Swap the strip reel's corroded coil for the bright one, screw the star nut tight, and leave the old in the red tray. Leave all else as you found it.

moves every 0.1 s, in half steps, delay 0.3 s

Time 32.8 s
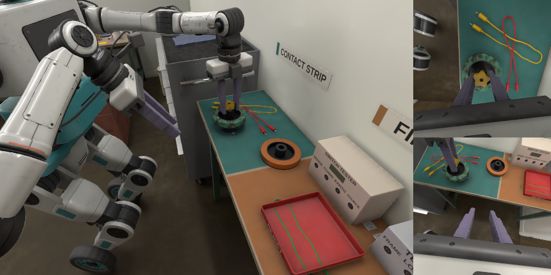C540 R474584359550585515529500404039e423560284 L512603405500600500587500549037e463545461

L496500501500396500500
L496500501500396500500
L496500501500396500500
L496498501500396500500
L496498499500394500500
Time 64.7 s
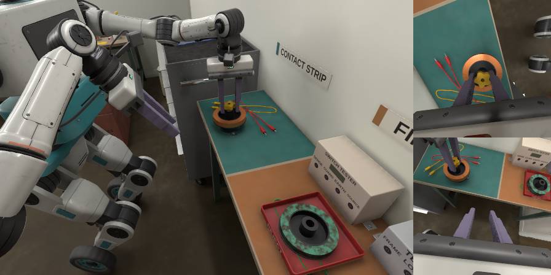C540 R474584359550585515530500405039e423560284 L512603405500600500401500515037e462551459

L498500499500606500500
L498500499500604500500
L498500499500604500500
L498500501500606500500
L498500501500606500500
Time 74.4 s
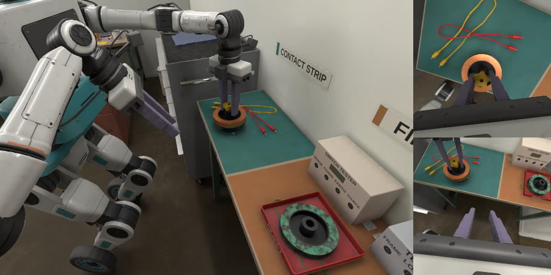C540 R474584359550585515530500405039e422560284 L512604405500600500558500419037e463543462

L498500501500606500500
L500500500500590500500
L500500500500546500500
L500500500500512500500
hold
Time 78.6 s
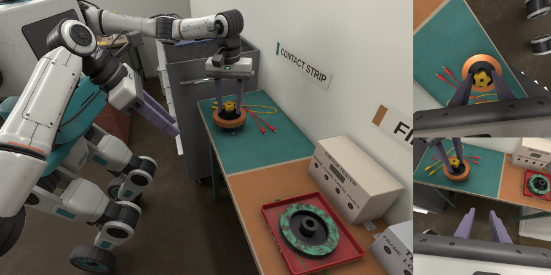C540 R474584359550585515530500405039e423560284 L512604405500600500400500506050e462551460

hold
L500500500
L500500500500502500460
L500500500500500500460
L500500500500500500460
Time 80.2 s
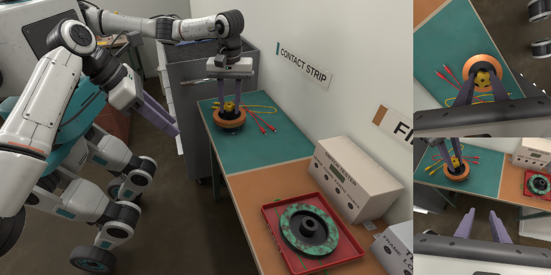C540 R474584359550585515530500405039e423560284 L512604405500600500405500530037e462551460

L500500500500598500500
L498500501500598500500
L500500500500582500500
L500500500500544500500
hold
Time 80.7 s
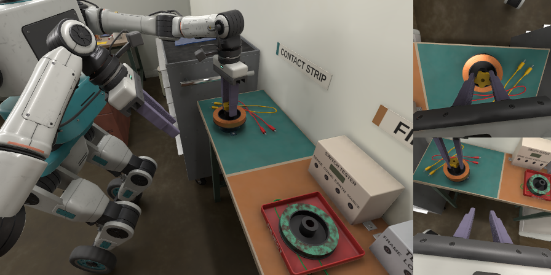C540 R474584359550585515530500405039e423560284 L512604405500600500468500595037e463548461

hold
L500500500500512500500
L500500500500524500500
L500500500500528500500
L500500500500528500500
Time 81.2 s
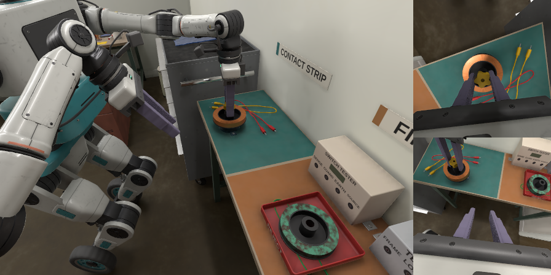C540 R474584359550585515530500405039e423560284 L512604405500600500501500600037e463547461

L500500500500528500500
L500500500500528500500
L500500500500528500500
L500500500500528500500
L500500500500530500500
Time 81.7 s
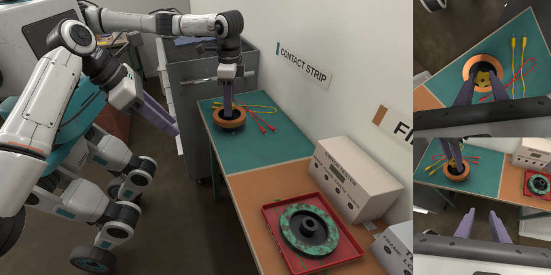C540 R474584359550585515530500405039e423560284 L512604405500600500525500597037e463546461

L500500500500530500500
L500500500500528500500
L500500500500528500500
L500500500500528500500
L500500500500528500500
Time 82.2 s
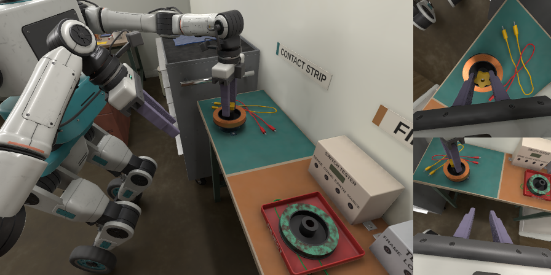C540 R474584359550585515530500405039e423560284 L512604405500600500553500585037e463546461

L500500500500528500500
L500500500500528500500e499506498
L500500500500528500500
L500500500500528500500
L500500500500528500500
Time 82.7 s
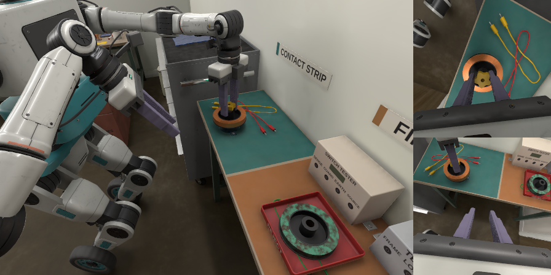C540 R474584359550585515530500405039e423560284 L512604405500600500572500569037e463545462

L500500500500528500500
L500500500500528500500
L500500500500528500500
L500500500500528500500
L500500500500528500500
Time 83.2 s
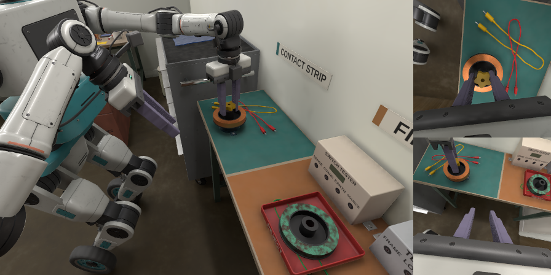C540 R474584359550585515530500405039e423560284 L512604405500600500588500547037e463546462

L500500500500528500500
L500500500500528500500
L500500500500528500500
L500500500500528500500
L500500500500528500500
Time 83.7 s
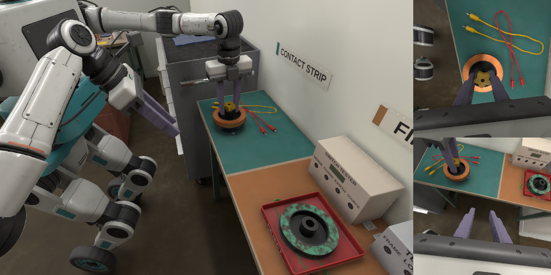C540 R474584359550585515530500405039e423560284 L512604405500600500598500521037e463545462

L500500500500528500500
L500500500500528500500
L500500500500528500500
L500500500500528500500
L500500500500528500500
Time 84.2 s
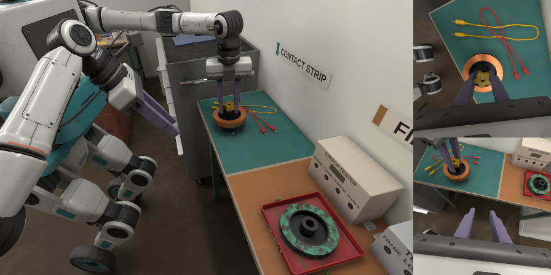C540 R474584359550585515530500405039e423560284 L512604405500600500600500494037e463544462

L500500500500528500500
L500500500500528500500
L500500500500528500500
L500500500500528500500
L500500500500528500500
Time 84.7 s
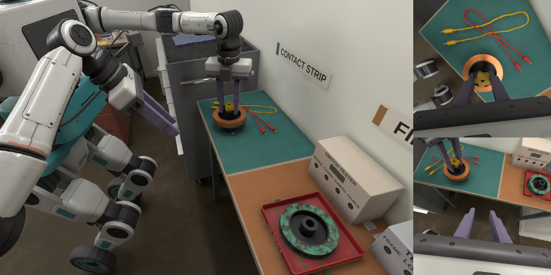C540 R474584359550585515530500405039e423560284 L512604405500600500594500467037e463544462

L500500500500528500500
L500500500500528500500
L500500500500528500500
L500500500500528500500
L500500500500528500500
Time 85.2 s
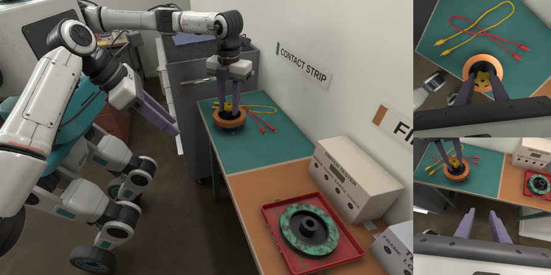C540 R474584359550585515530500405039e423560284 L512604405500600500582500443037e463543462

L500500500500528500500
L500500500500528500500
L500500500500528500500
L500500500500528500500
L500500500500528500500
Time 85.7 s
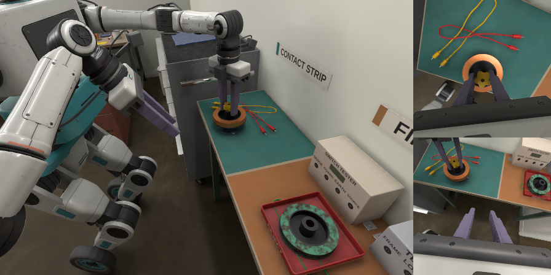C540 R474584359550585515530500405039e423560284 L512604405500600500563500423037e463543463

L500500500500526500500
L500500500500516500500
hold
hold
L500500500500510500500
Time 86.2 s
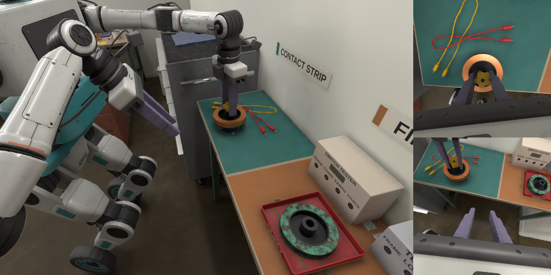C540 R474584359550585515530500405039e423560284 L512604405500600500542500409037e463543463

L500500500500522500500
L500500500500526500500
L500500500500526500500
L500500500500526500500
L500500500500526500500
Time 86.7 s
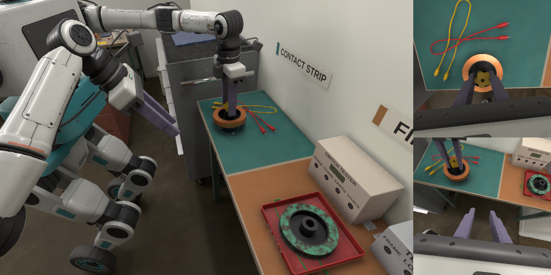C540 R474584359550585515530500405039e423560284 L512604405500600500531500405037e463542463

L500500500500526500500
L500500500500526500500
L500498500500526500500
L500498500500526500500
L500498500500526500500
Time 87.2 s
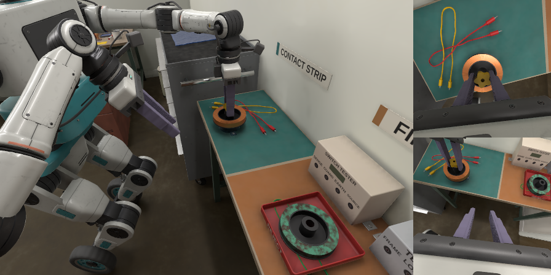C540 R474584359550585515530500405039e423560284 L512604405500600500506500400037e464542463

L500498500500526500500
L500498500500526500500
L500498500500526500500
L500498500500526500500
L500498500500524500500
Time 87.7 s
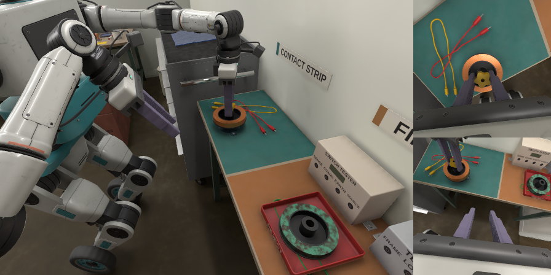C540 R474584359550585515530500405039e423560284 L512604405500600500481500402037e464542463

L500498500500524500500
L500498500500526500500
L500498500500526500500
L500498500500526500500
L500498500500526500500
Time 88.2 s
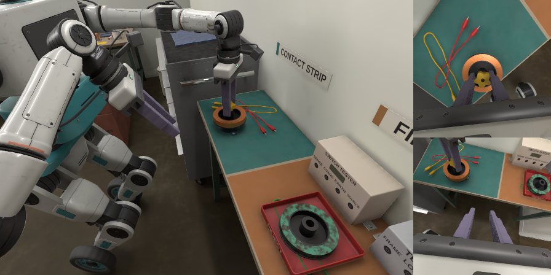C540 R474584359550585515530500405039e423560284 L512604405500600500457500410037e464541463

L500498500500524500500
L500498500500514500500
hold
hold
hold
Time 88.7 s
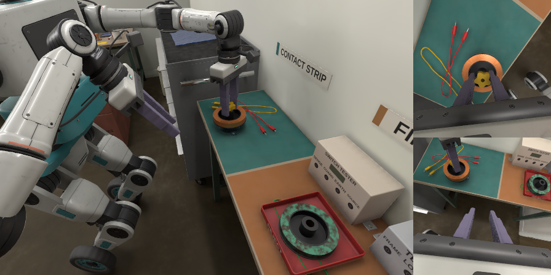C540 R474584359550585515530500405039e423560284 L512604405500600500437500422037e464541463

hold
hold
hold
L500496500
hold
hold
L500496500500500500513
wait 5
L500502500501478502500
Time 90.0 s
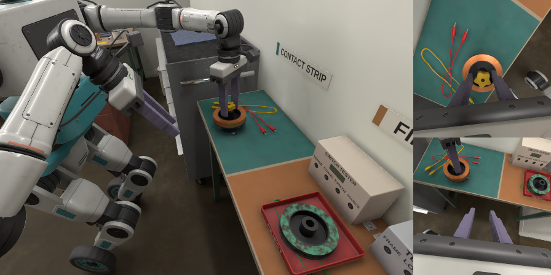C540 R474584359550585515530500405039e423560284 L512604405501600500437500422050e464541463

L498502499500438500500
L498500499500412500500
L500500500500404500500e499510498
L500500500500402500500
L500502500500402500500
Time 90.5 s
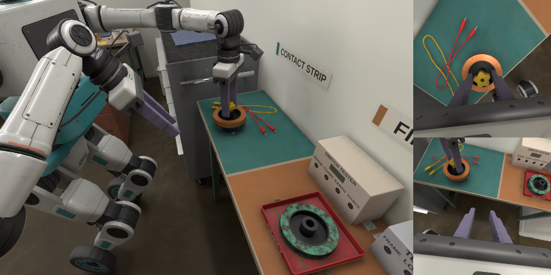C540 R474584359550585515530500405039e423560284 L512604405500600500464500407050e464541463

L500500500500402500500
L500500500500402500500
L500500500500402500500
L502500499500402500500
L501500498500424500500
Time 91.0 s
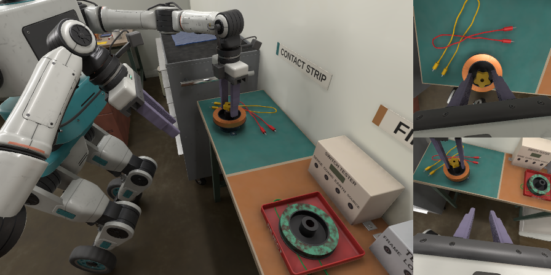C540 R474584359550585515530500405039e423560284 L512604405500600500554500416050e464543462

L501500498500464500500
hold
hold
L501500502500500500460
L501500502500500500460
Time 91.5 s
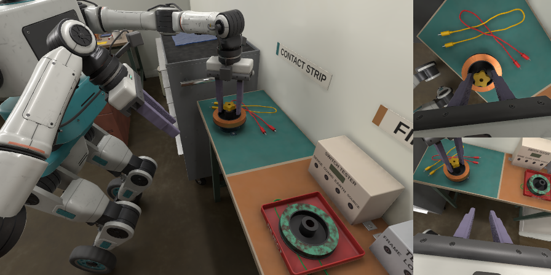C540 R474584359550585515530500405039e423560284 L512604405500600500593500464050e463543461

L500500500500500500460
hold
L500500500500502500460
L500500500500502500490
L500500500500500500490
L500500500500500500490
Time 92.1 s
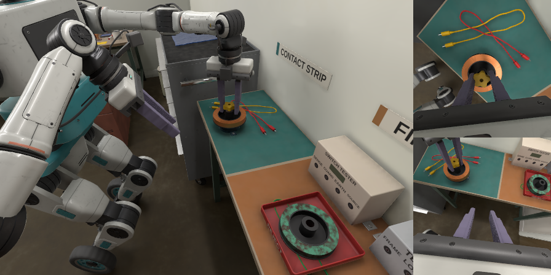C540 R474584359550585515530500405039e423560284 L512604405500600500593500464037e463543462

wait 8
L500502500
hold
hold
L500502500500510500500
L500502500500522500500
L500502500500528500500
L500502500500528500500
L500502500500526500500
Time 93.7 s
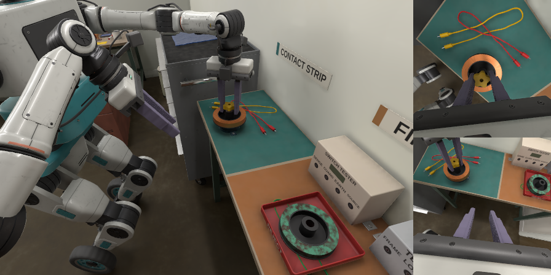C540 R474584359550585515530500405039e423560284 L512604405500600500590500456037e463543462

L500502500500526500500
L500502500500528500500
L500502500500528500500
L500502500500526500500
L500502500500526500500
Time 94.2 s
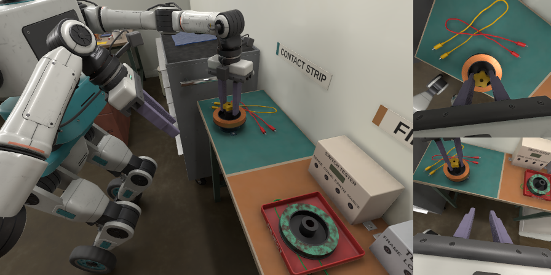C540 R474584359550585515530500405039e423560284 L512604405500600500577500436037e464543462

L500502500500526500500
L500502500500526500500
L500502500500528500500
L500502500500528500500
L500502500500526500500
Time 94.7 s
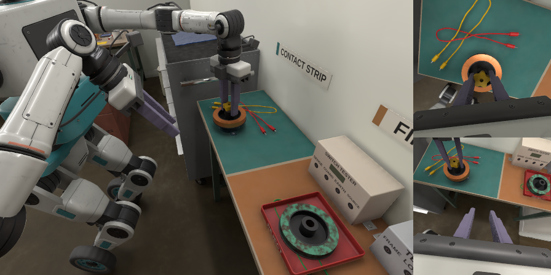C540 R474584359550585515530500405039e423560284 L512604405500600500558500419037e464542462

L500502500500526500500
L500502500500526500500
L500502500500526500500
L500502500500526500500
L500500500500526500500
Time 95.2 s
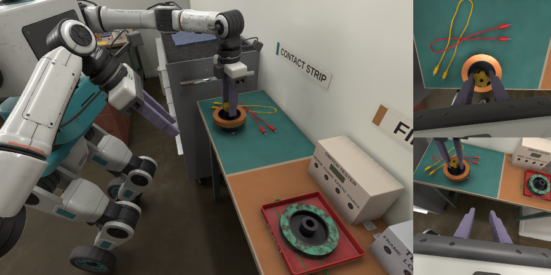C540 R474584359550585515530500405039e423560284 L512604405500600500535500406037e464542462

L500500500500528500500
L500500500500528500500
L500500500500526500500
L498500501500526500500
L498500501500526500500
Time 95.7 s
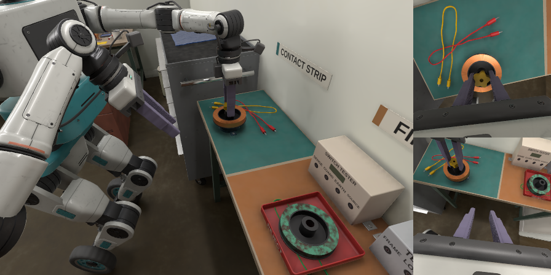C540 R474584359550585515530500405039e423560284 L512604405500600500509500400037e464542462

L500500500500526500500
L500500500500526500500
L500500500500528500500
L498500501500528500500
L498500501500528500500
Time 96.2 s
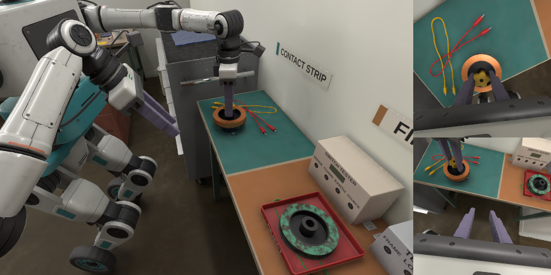C540 R474584359550585515530500405039e423560284 L512604405500600500484500401037e464541462

L498500501500530500500
L498500501500530500500
L498500501500524500500
L500500500501518502500
L500500500500496500500
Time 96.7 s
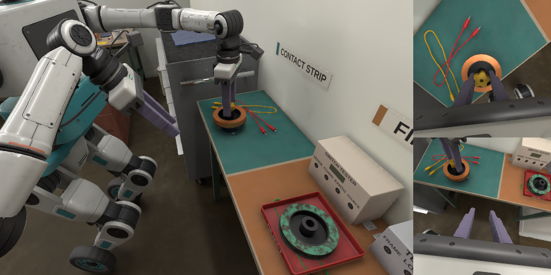C540 R474584359550585515530500405039e423560284 L512604405500600500461500408037e464541462

hold
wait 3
L500500500500506500500
L500500500500514500500
L500500500500516500500
hold
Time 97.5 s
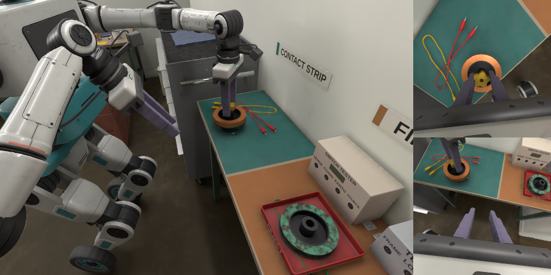C540 R474584359550585515530500405039e423560284 L512604405500600500456500410037e464541462

hold
L500500500500516500500
L500500500500522500500
hold
hold
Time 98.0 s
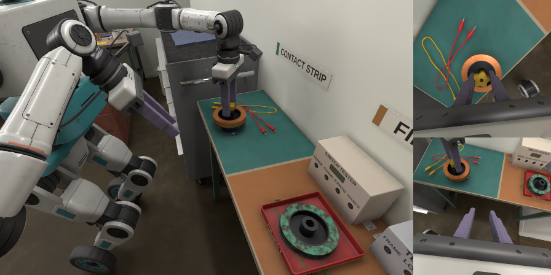C540 R474584359550585515530500405039e423560284 L512604405500600500453500412037e464541462

L500500500500510500533
hold
hold
hold
hold
hold
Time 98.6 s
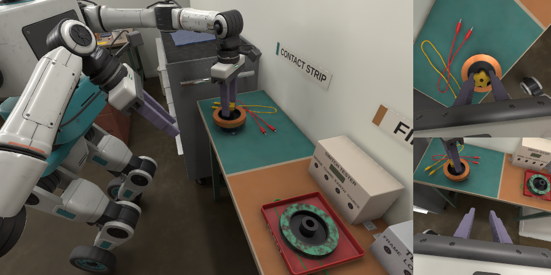C540 R474584359550585515530500405039e423560284 L512604405500600500448500415037e464541463

hold
hold
L500498500
L500484500
L500468500499500498500
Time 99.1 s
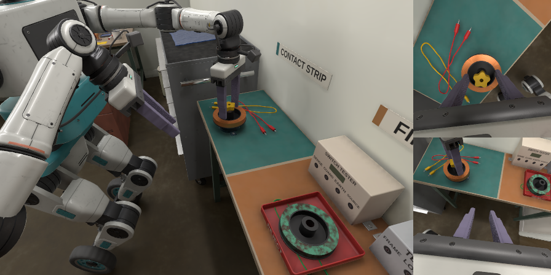C540 R474584359550585515530500405039e423560284 L512604405500600500445500417070e464541462

L500450500498500492500
L501440502494500485500
L499446502490500478500
L498462501489500474500
L498470501488500470500
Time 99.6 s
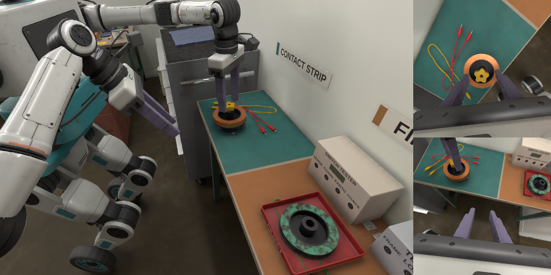C540 R474584359550585515530500405039e423560284 L512595405505600499444502417070e464537464

L498472501486500471500
L497472503486500471500
L496474501488500472500
L498476501489500474500
L498478501489500476500
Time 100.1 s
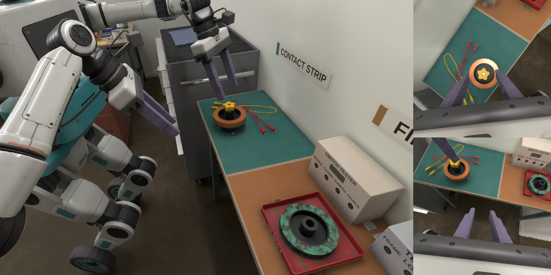C540 R474584359550585516530500405039e423560284 L511585405532594487446507416070e461535480

L498482501493500481500
L498488499495500489500
L498496501497500495500
L500500500
hold
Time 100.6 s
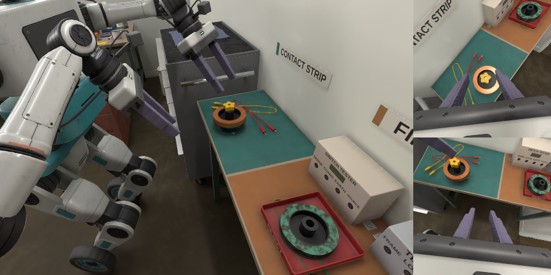C540 R474584359550585515530500405039e423560284 L510579405552583479448511415070e457535491

L500500500
hold
hold
hold
hold
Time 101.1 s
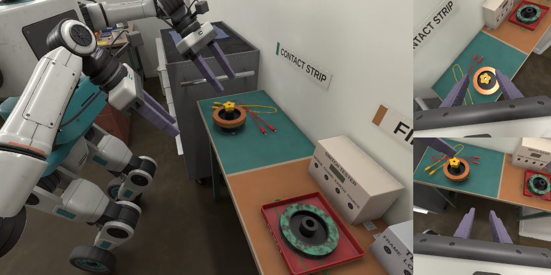C540 R474584359550585515530500405039e423560284 L510579405553582478448511415070e457536492

hold
hold
hold
hold
hold
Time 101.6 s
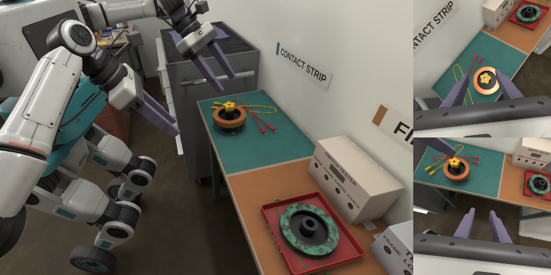C540 R474584359550585515530500405039e423560284 L510579405553582478448511415070e457536492

done
